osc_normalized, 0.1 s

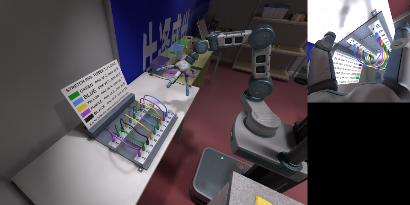R 594 24 1023, 39 47 -80, -18 88 43, 160, tips 0 -93 157, 120 0 142, 0 92 158, -118 0 143. Base. Camera 326 731 1515, 37 -66 -66, -87 -49 1

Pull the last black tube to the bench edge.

[-0.002, -0.023, -0.010, -0.009, 0.003, 0.000, -0.80, 0.000, 0.042, 0.001, 0.000, 0.000, 0.000, 0.000, -0.038, -0.001, 0.000, 0.000, 0.000, 0.000, 0.000, 0.000]
